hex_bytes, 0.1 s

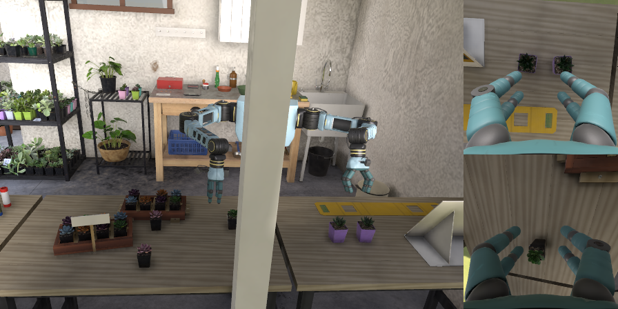R -39 752 1309, -5 98 -19, -11 19 98, 59, tips 19 -38 131, 19 38 131, -19 38 131, -19 -38 131. L 554 675 1292, 4 93 -37, -99 -1 -11, 57, tips 19 37 131, 19 -37 131, -19 -37 131, -19 37 131. Base. Camera 886, 2 39 92, 100 -5 0

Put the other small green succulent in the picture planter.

6E77B482E8207C67FF77B8008008008008008008008008008008008008008008008008008007A1800800800800800800800800800800800800800800800
